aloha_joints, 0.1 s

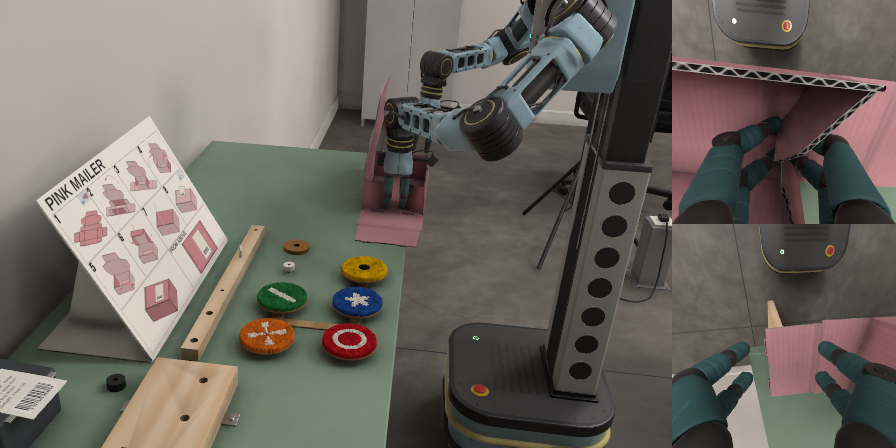R joints 9 54 -40 123 46 -80 -38, 354 -200 812, 10 13 -99, 4 99 13, 68, tips 19 -42 128, 19 42 128, -19 43 128, -19 -43 128. L joints 40 37 -71 101 49 -83 -27, 404 131 778, 1 0 -100, -7 100 0, 0, tips 16 5 130, 19 -9 131, -19 -6 129, -19 9 131. Torso joints 735. Base. Camera 358 1616 1432, 11 -89 -44, -99 -14 3
[0.702, 0.645, -1.245, 1.758, 0.860, -1.451, -0.464, 0.00, 0.016, 0.005, 0.130, 0.019, -0.009, 0.131, -0.019, -0.006, 0.129, -0.019, 0.009, 0.131, 0.161, 0.942, -0.707, 2.153, 0.800, -1.395, -0.660, 0.61, 0.019, -0.042, 0.128, 0.019, 0.042, 0.128, -0.019, 0.043, 0.128, -0.019, -0.043, 0.128, 0.735, 0.000, 0.000, 0.000]

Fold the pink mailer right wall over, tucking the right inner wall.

[0.692, 0.642, -1.254, 1.746, 0.846, -1.432, -0.461, 0.00, 0.019, -0.005, 0.126, 0.019, 0.008, 0.123, -0.019, 0.006, 0.123, -0.019, -0.007, 0.123, -0.143, 1.231, -0.597, 2.235, 0.971, -0.990, -0.726, 0.55, 0.019, -0.038, 0.127, 0.019, 0.036, 0.127, -0.019, 0.037, 0.127, -0.019, -0.037, 0.127, 0.735, 0.000, 0.000, 0.000]
